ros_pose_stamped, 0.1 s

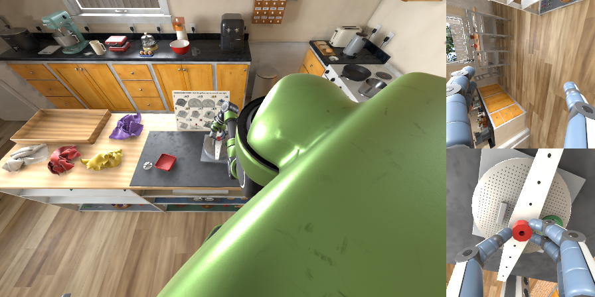R 462 -536 142, 0 0 -100, -55 -83 0, 23, tips 0 -20 145, 12 20 147, -12 19 147. L 407 407 266, 71 41 -57, -49 -28 -82, 126, tips 0 75 145, 12 -74 147, -12 -74 147. Base. Head -54 56. Camera 74 -59 922, 33 -45 -83, -81 -59 0
right_pose: {position: {x: 0.4619, y: -0.5363, z: 0.1423}, orientation: {x: -0.957, y: 0.289, z: 0.001, w: 0.001}}
right_gripper: {position: 0.0226}
right_thumb: {thumb_x: 0.0000, thumb_y: -0.0203, thumb_z: 0.1450}
right_index: {index_x: 0.0115, index_y: 0.0202, index_z: 0.1466}
right_middle: {middle_x: -0.0115, middle_y: 0.0186, middle_z: 0.1465}
left_pose: {position: {x: 0.4074, y: 0.4074, z: 0.2664}, orientation: {x: -0.767, y: 0.443, z: -0.231, w: 0.402}}
left_gripper: {position: 0.1261}
left_thumb: {thumb_x: 0.0000, thumb_y: 0.0752, thumb_z: 0.1454}
left_index: {index_x: 0.0115, index_y: -0.0741, index_z: 0.1465}
left_middle: {middle_x: -0.0115, middle_y: -0.0741, middle_z: 0.1465}
base: {forward: 0.0000, left: 0.0000, turn_left: 0.000}
head: {pan: -0.938, tilt: 0.974}

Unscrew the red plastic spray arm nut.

right_pose: {position: {x: 0.4633, y: -0.5371, z: 0.1421}, orientation: {x: -0.890, y: 0.456, z: 0.001, w: 0.001}}
right_gripper: {position: 0.0282}
right_thumb: {thumb_x: 0.0000, thumb_y: -0.0233, thumb_z: 0.1450}
right_index: {index_x: 0.0115, index_y: 0.0237, index_z: 0.1465}
right_middle: {middle_x: -0.0115, middle_y: 0.0222, middle_z: 0.1465}
left_pose: {position: {x: 0.4077, y: 0.4073, z: 0.2664}, orientation: {x: -0.767, y: 0.443, z: -0.231, w: 0.402}}
